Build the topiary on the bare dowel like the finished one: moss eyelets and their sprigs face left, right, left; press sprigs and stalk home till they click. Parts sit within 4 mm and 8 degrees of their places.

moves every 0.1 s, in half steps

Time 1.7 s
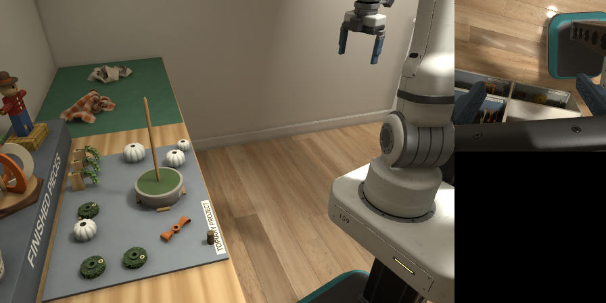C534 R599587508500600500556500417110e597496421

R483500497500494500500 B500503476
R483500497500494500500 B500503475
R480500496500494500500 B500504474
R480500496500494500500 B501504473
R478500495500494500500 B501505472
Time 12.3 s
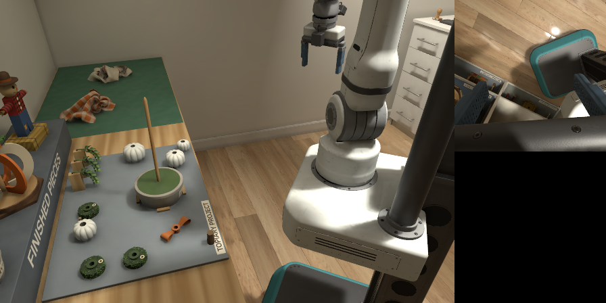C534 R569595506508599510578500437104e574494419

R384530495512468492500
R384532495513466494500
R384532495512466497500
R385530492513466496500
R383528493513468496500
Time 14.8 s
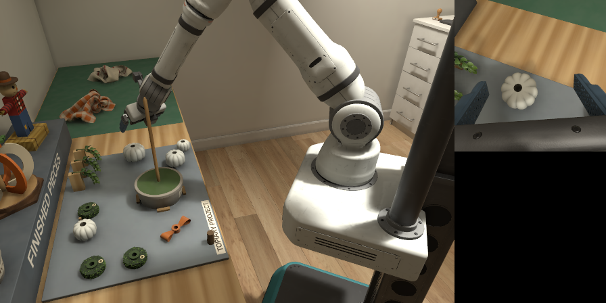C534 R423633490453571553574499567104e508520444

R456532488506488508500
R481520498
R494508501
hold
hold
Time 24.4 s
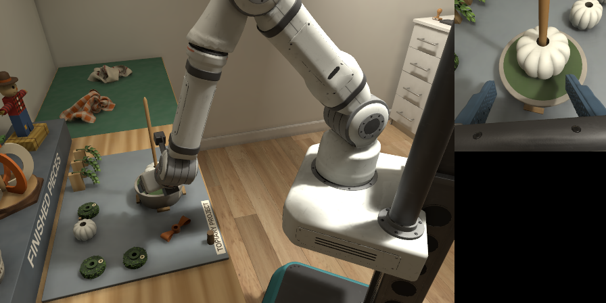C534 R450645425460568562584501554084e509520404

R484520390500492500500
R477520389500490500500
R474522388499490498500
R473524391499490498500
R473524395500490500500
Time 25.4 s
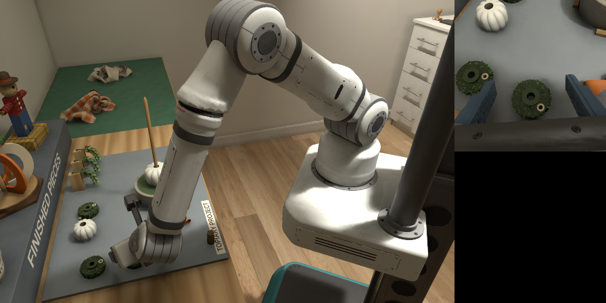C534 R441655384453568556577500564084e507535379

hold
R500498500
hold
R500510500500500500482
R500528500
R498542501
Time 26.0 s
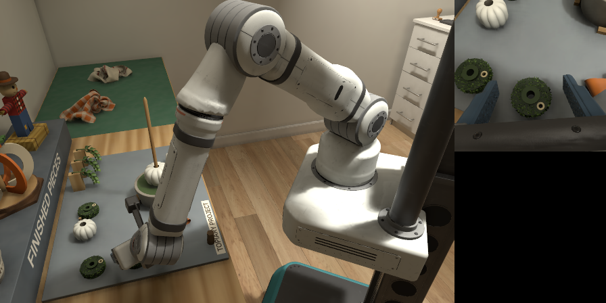C534 R441657384453568556577500564073e506537378

R497542499
R500528500
R502514499
hold
R500500500
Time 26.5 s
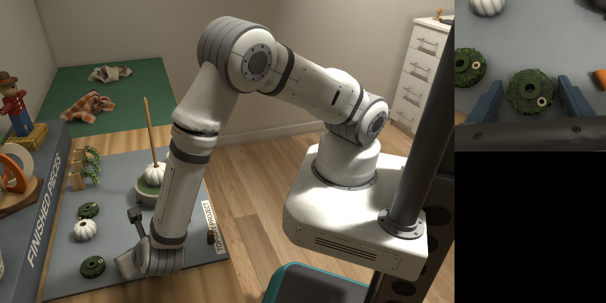C534 R441663384453568556576500564066e504542376

hold
R500498500500500500486
hold
R500500500
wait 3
R500496500
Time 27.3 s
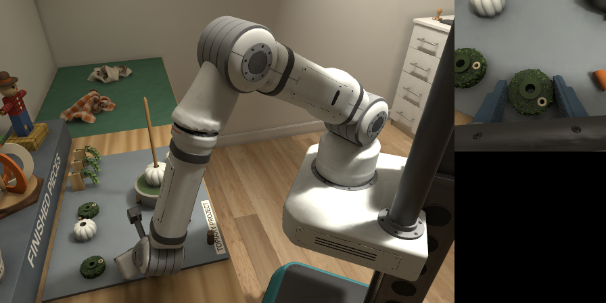C534 R441663383453568556576500564055e504542376

R500480500498500501497
R500458504498502501497
R503430514500508500497
R504410527502516499500
R505398542503524501500
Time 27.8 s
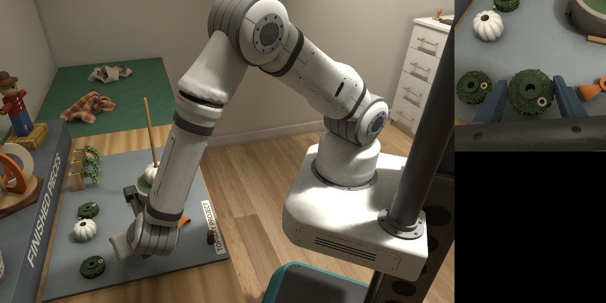C534 R441648387457568559581500559055e508533381

R506396553501530502500
R507398559503534501500
R508398561503534501500
R510400562503534501500
R508398561503534501500
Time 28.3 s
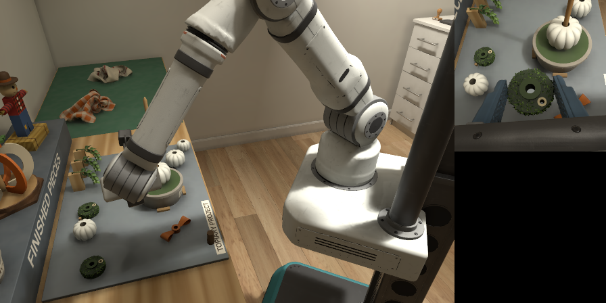C534 R443623402474567570594501534055e515520392

R509400560503536501500
R509400560504536500500
R509400560504536500500
R508400561503536501500
R509402564503536501500
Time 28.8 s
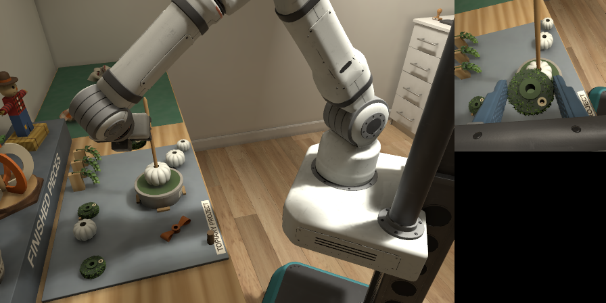C534 R445598417497566575600501503055e520512403

R510404566502538499500
R511414568502538499500
R508428572500538500500
R508452576498538501500
R508472574496536502500
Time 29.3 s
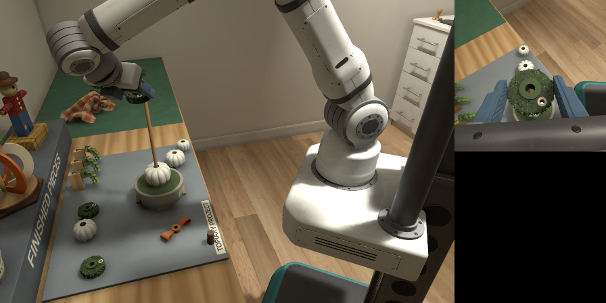C534 R448580435522566572596501471055e521510412

R505494560496528502500
R505506542496518502500
R504508522498510501500
R502504508
R500500500500500500500
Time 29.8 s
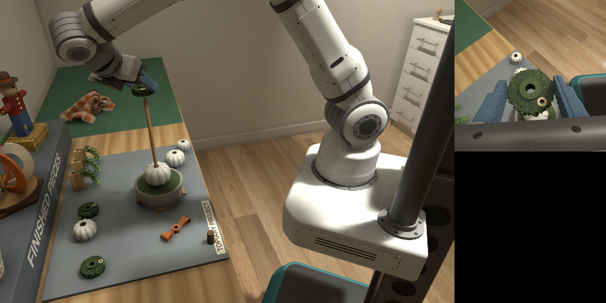C534 R448581443529568567591501459055e518511417

R499500498
hold
R500506500
R500518500
R500530500
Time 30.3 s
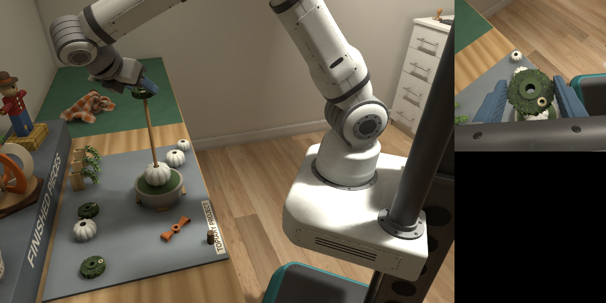C534 R448583443529568567592501460055e518511417

R500536500
R500548500
R500564500
R500584500
R500594500
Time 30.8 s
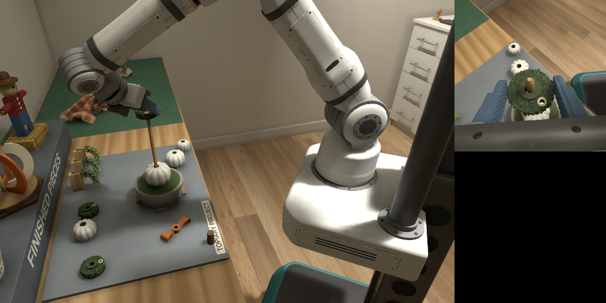C534 R448599443529568567592501460055e513515416

R500602500
R500602500
R500604500
R500602500
R502594499
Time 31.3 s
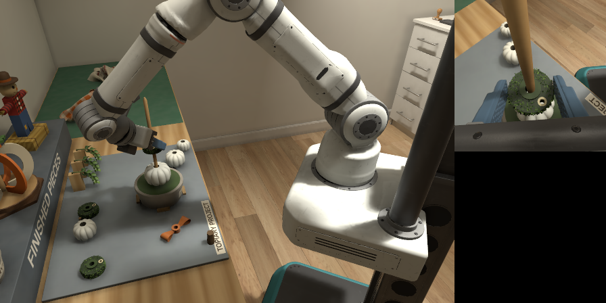C534 R448625443529568567592501460055e502524415

R502578499
R500560500
R500542500
R500524500
hold
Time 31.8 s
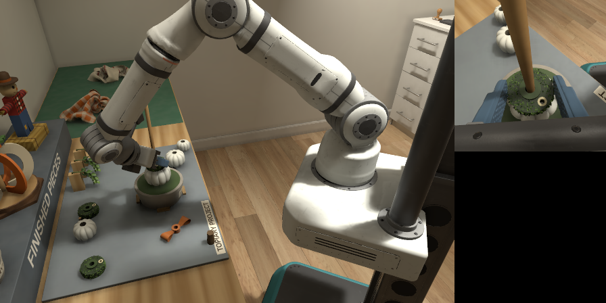C534 R448637443529568567592501460055e496531414

hold
R500500500
hold
R500500500500500500512
hold
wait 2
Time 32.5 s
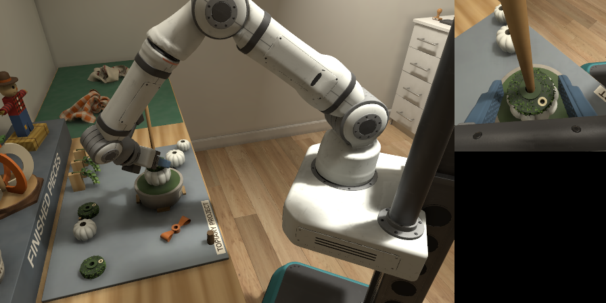C534 R448637443529568567592501460067e496531414

hold
hold
R497488490
R490478480498502501500
R476474474491506504500
R463480478484514508500
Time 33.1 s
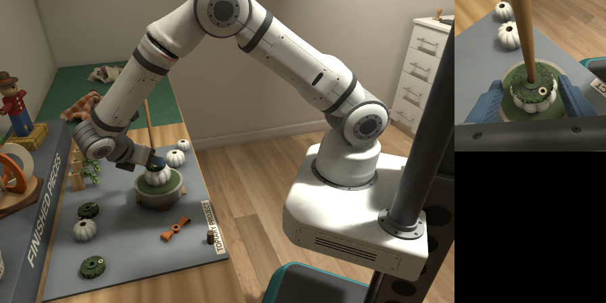C534 R445633439529571564590501457067e497531413

R445486487472526516500
R428494495464534522500
R419502504459538529500
R416510510458540532500
R413516518459540535500
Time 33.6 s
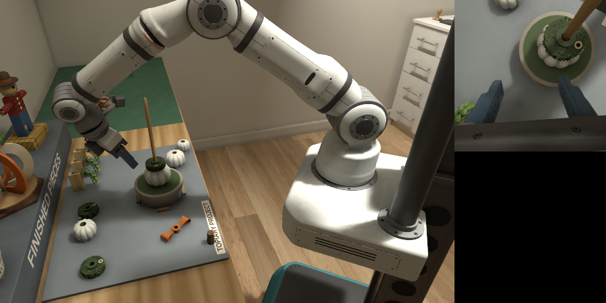C534 R427633439526592528573500432067e493534423

R411522524463540538500
R411524528466540544500
R412522530469540546500
R411522532472538547500
R411524532475538548500
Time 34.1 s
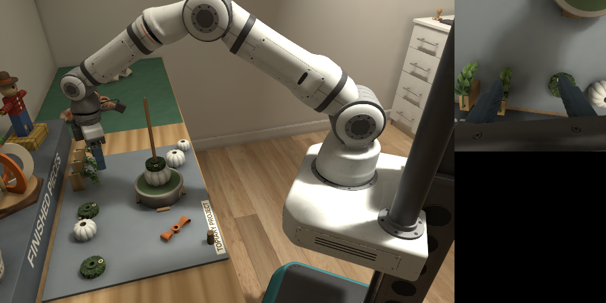C534 R404638446494600497546501411067e491538436

R417524532478536546500
R429522528483532542500
R448522521491522531500
R469522513494514521500
R487516506498508510500
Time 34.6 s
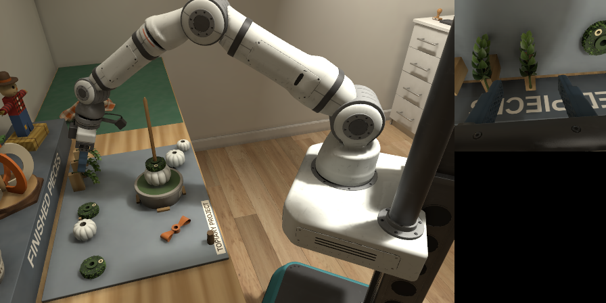C534 R390644452466594490527500404067e489542442

R497508504
R500500500501500502500
hold
hold
R501520497500500500463
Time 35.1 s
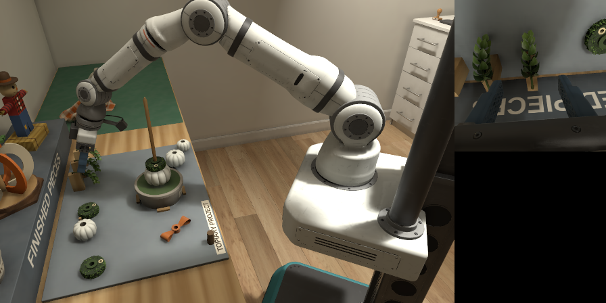C534 R390644452465593491526501404067e489542442

R501540497
R501550497
R502538499
R502522499
hold
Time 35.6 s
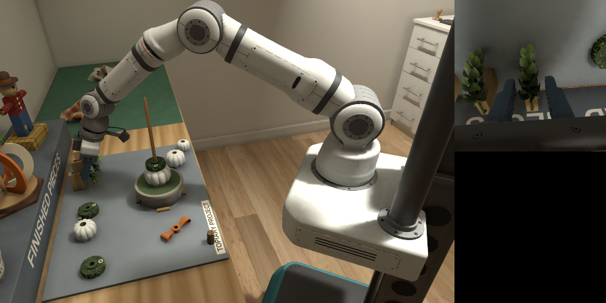C534 R390653451465593491526500403031e487547443

hold
hold
R500498500500500500497
hold
hold
R501500502500500500497
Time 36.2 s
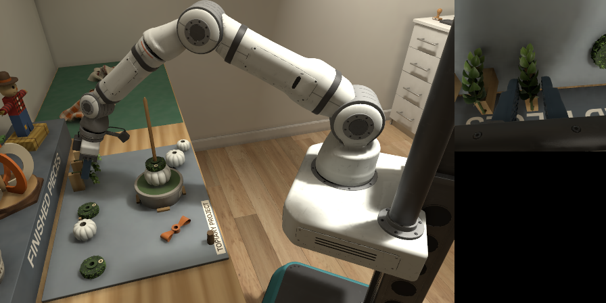C534 R390653451465593491526500404024e487547443

hold
R502500499500500500497
hold
R500500500500500500497
R500500500
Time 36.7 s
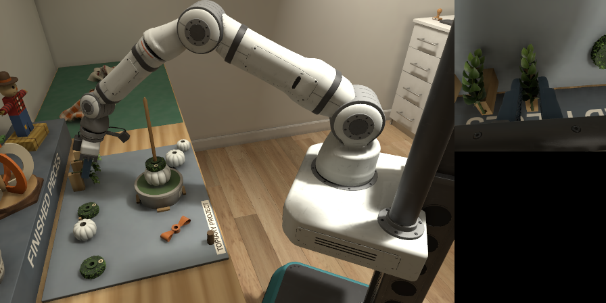C534 R390653452465593491526500403019e487547443

R500500500500500500497
hold
R500498500500500500497
R500498500500500500497
R500498500500500500497
R500496500500500500497
R500480500
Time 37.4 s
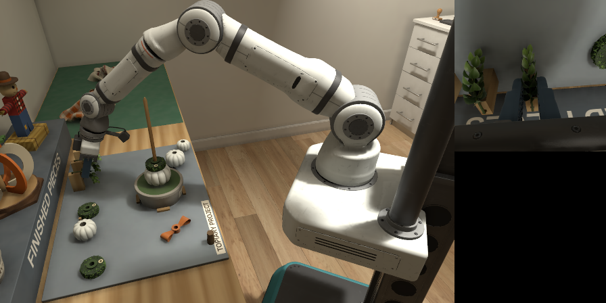C534 R390653451465593491526500403016e487547443

R500462500500500500497
R502452499
R506454495500504500500
R522464485500516500500
R538472473500530500500
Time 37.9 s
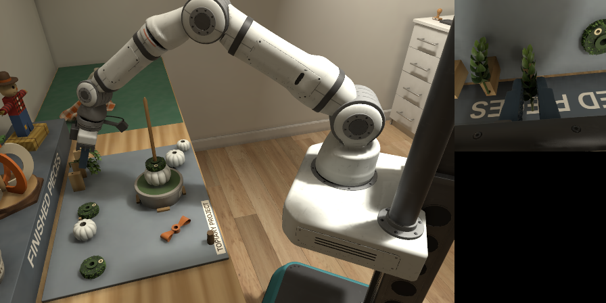C534 R392643450465593492522500402016e491540441

R558478460501546497500
R573480449500556496500
R584482443500564496500
R589482441498568496500
R591484440497570495500
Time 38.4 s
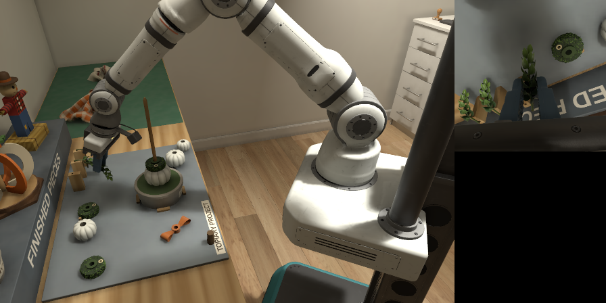C534 R410639438467594509475500403016e501525430

R593484441497570495500
R595484444498570496500
R599484447498570496500
R599486452496570497500
R600488458496570497500
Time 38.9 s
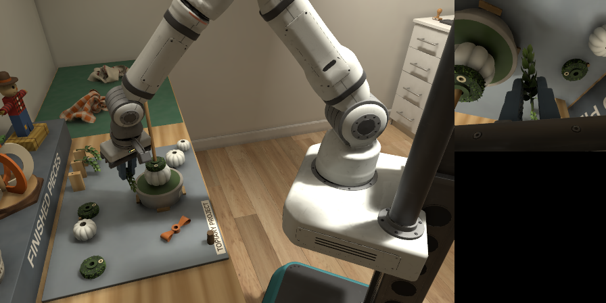C534 R434635424479595523425499434016e513515419

R594490469496564497500
R582490482498556496500
R563494491499542498500
R541496498500530500500
R522500500
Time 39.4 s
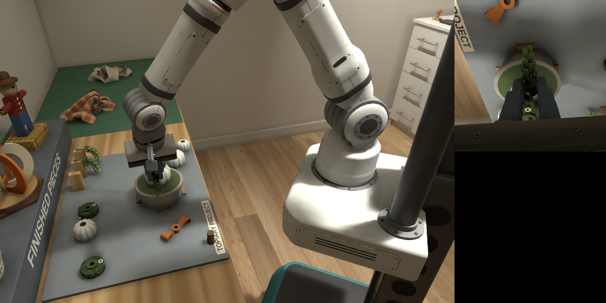C534 R452633420491596528404499471016e521510416

R507500501499506498500
hold
hold
hold
R495500518
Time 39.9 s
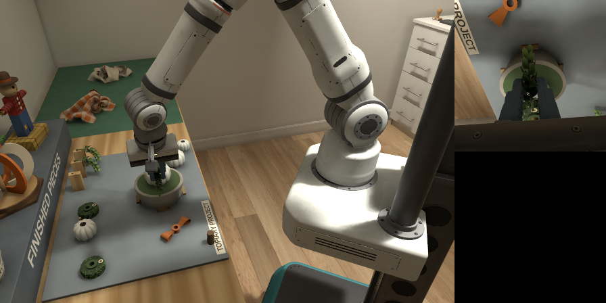C534 R453633420492596528404500474016e521509416

R491500536
R488500544
R491500536
R494502519
R497506508
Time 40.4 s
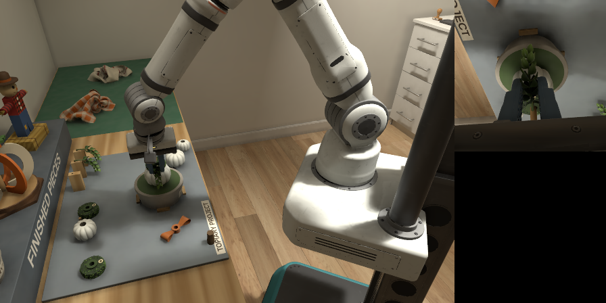C534 R451633428492596528404500474017e519510419

R500510500
R502514499501500502507
hold
R500504500500500500500
hold
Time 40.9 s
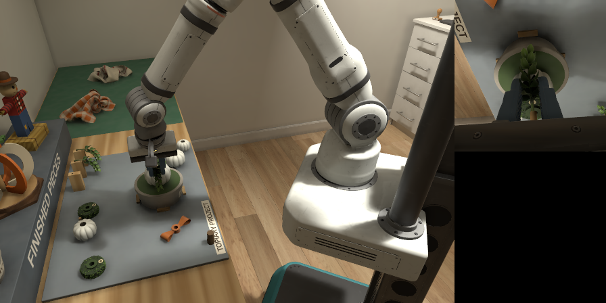C534 R451635428492596528404499474019e518511419

R500500500500500500507
hold
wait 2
R500510500500500500505
R500518500
R500524500
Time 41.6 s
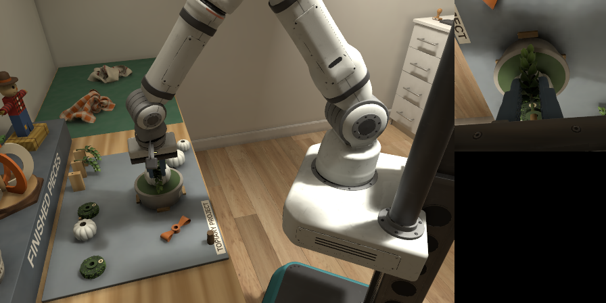C534 R451637428492596528404499474019e517512419

R500522500
R502524499
R502526499
R502522499
R502518499
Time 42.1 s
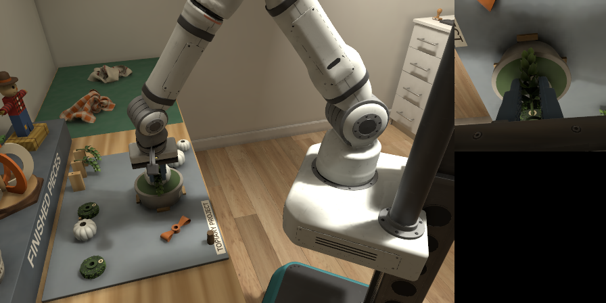C534 R451640428491595529404499474019e515513419

R502510499
R502504499496500497500
R502496499484500495500
R501488497471500492500
R501484497469500491500
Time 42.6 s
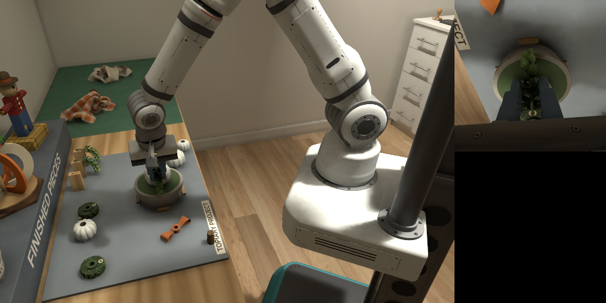C534 R451639428494598519403499474019e516512421

R498482496474500493500
R499488498485500496500
R500496500
hold
hold
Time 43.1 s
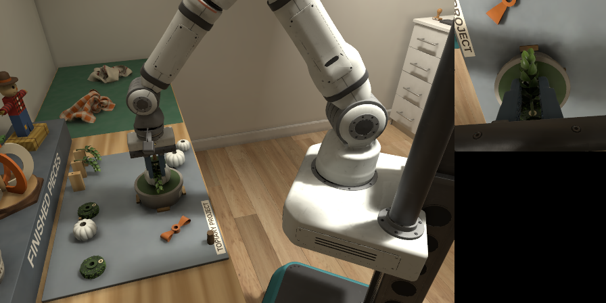C534 R451637428497600507403499474019e517511425

hold
R500504500
R500508500503500501500
hold
R502504499
hold
